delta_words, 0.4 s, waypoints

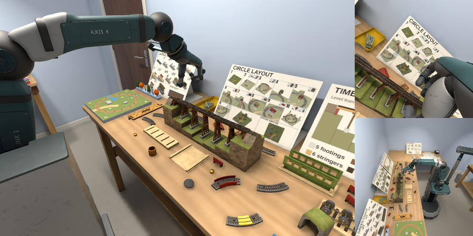R 34 260 665, 0 100 0, 83 0 55, 27, tips 16 18 106, 16 77 108, 7 43 74. Base. Camera 562, -3 51 86, 100 7 0

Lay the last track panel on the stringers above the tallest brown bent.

done
